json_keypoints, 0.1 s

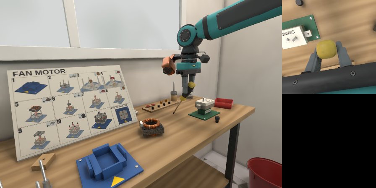R 510 164 140, 1 0 -100, -18 98 0, 32. Camera 72 581 262, 90 -38 -22, -40 -91 -5
{"arm": {"points": [508.7, 163.9, 259.9, 514.3, 138.8, 139.8, 505.0, 189.7, 139.9]}}

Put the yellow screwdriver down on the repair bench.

{"arm": {"points": [465.1, 156.1, 218.9, 469.1, 132.5, 98.9, 460.5, 179.5, 98.9]}}
